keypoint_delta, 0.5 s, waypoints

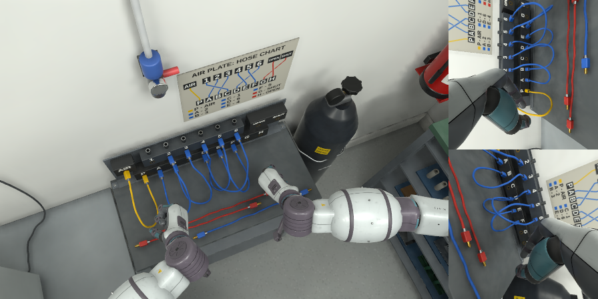R 210 1155 399, 38 81 44, -71 -5 70, 7, tips 21 38 154, 24 77 154, 9 54 92. L -177 1117 240, -68 73 8, -23 -11 -97, 7, tips 21 -39 153, 24 -78 155, 9 -54 93. Base. Camera 2059, 2 92 40, 100 -2 0

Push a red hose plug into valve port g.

R495561471524498455545499459t500500500m500501499 L522585494539521442511514432t500500500m500500500 B500500500
